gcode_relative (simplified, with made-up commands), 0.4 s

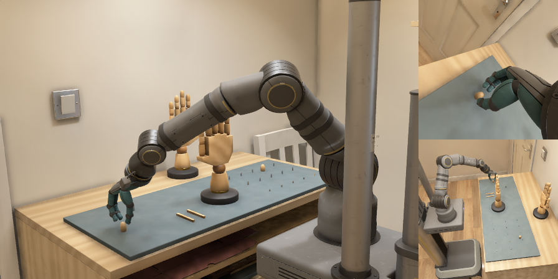R 455 356 47, 0 0 -100, 99 14 0, 24, tips 12 21 104, 20 58 105, 5 58 105. Base. Camera -518 925 474, 73 -65 -21, -67 -75 -3

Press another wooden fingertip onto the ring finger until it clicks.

G91 G1 X0.2 Y0.2 Z-7.0 A0.0 B0.0 C0.0 S13.5
M100 (thumb) 0.1 2.9 0.0
M100 (index) 0.0 -2.2 0.0
M100 (middle) 0.0 -4.1 0.0
